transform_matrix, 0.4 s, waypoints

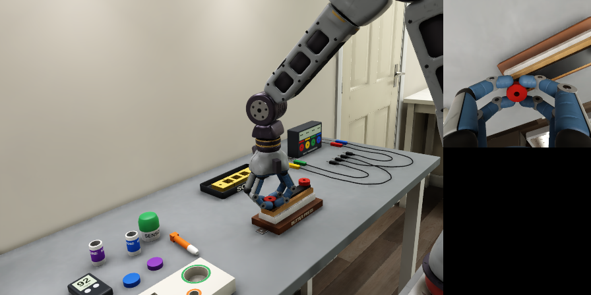R 716 105 61, 0 0 -100, -43 -90 0, 8, tips 19 -13 130, 18 11 130, -18 10 130, -18 -11 131. Base. Camera 189 740 483, 70 -64 -30, -69 -72 -7
matrix: 0.904 -0.427 -0.002 0.716 -0.427 -0.904 -0.002 0.105 -0.001 0.002 -1.000 0.061; gripper: 0.008; thumb: 0.019 -0.013 0.130; index: 0.018 0.011 0.130; middle: -0.018 0.010 0.130; ring: -0.018 -0.011 0.131
base: 0.000 0.000 0.000

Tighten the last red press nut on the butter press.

matrix: 0.474 -0.881 -0.002 0.717 -0.881 -0.474 0.001 0.105 -0.002 0.001 -1.000 0.060; gripper: 0.010; thumb: 0.019 -0.014 0.130; index: 0.018 0.012 0.130; middle: -0.018 0.011 0.130; ring: -0.018 -0.012 0.131
